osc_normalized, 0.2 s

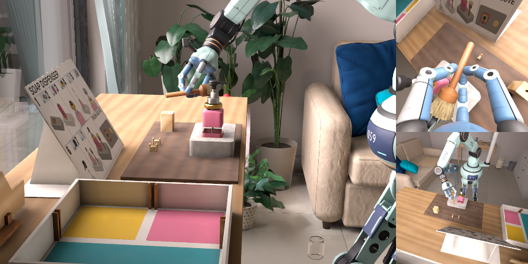R 552 -258 169, 54 44 -72, 3 -86 -51, 8, tips 0 -18 146, 8 6 144, -6 6 145. Base. Camera 874 1455 537, -19 -94 -27, -98 20 1

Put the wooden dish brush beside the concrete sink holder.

[-0.149, -0.020, 0.130, 0.284, 0.192, -0.375, 1.00, 0.000, 0.000, 0.000, 0.000, 0.000, 0.000, 0.000, 0.000, 0.000, 0.000, 0.000, 0.000]
